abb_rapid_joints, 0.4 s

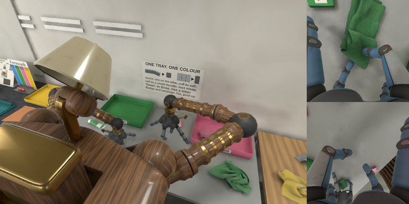R joints 47 100 -98 119 94 -78 -94, 588 -164 998, 0 0 -100, -97 26 0, 52, tips 0 -36 179, 144 0 160, 0 36 179, -144 0 159. L joints 45 88 -119 130 59 -81 -36, 517 214 826, 16 21 -96, 58 77 26, 44, tips 0 32 179, 140 0 163, 0 -32 179, -146 0 158. Torso joints 319. Base. Camera -244 -368 1908, 75 28 -60, 35 -94 -1
T_ROB_R: MoveAbsJ [46.7,99.5,-98.3,119.2,94.0,-78.1,-93.5], vmax, fine, tool0;
T_ROB_R: g_MoveTo 52.3;
T_ROB_R: Set_thumb [0.0,-35.8,178.6];
T_ROB_R: Set_index [143.7,-0.1,159.7];
T_ROB_R: Set_middle [-0.1,36.1,178.7];
T_ROB_R: Set_ring [-144.0,0.1,159.4];
T_ROB_L: MoveAbsJ [45.3,88.4,-119.4,129.5,59.2,-81.1,-35.6], vmax, fine, tool0;
T_ROB_L: g_MoveTo 44.2;
T_ROB_L: Set_thumb [0.0,31.9,178.6];
T_ROB_L: Set_index [140.0,0.0,162.7];
T_ROB_L: Set_middle [-0.2,-31.9,179.0];
T_ROB_L: Set_ring [-145.9,0.0,157.6];
Set_torso [318.6];
Set_base [0.0,0.0,0.0];

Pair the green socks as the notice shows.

T_ROB_R: g_MoveTo 53.0;
T_ROB_R: Set_thumb [0.0,-35.7,179.0];
T_ROB_R: Set_index [146.9,-0.1,156.5];
T_ROB_R: Set_middle [0.0,36.9,179.0];
T_ROB_R: Set_ring [-146.5,0.1,157.0];
T_ROB_L: MoveAbsJ [45.4,88.3,-119.5,129.3,59.1,-81.0,-35.8], vmax, fine, tool0;
T_ROB_L: g_MoveTo 35.7;
T_ROB_L: Set_thumb [0.0,28.0,178.6];
T_ROB_L: Set_index [145.6,0.0,157.1];
T_ROB_L: Set_middle [-0.2,-27.4,178.6];
T_ROB_L: Set_ring [-146.5,0.0,157.2];
Set_base [-0.2,0.2,0.0];
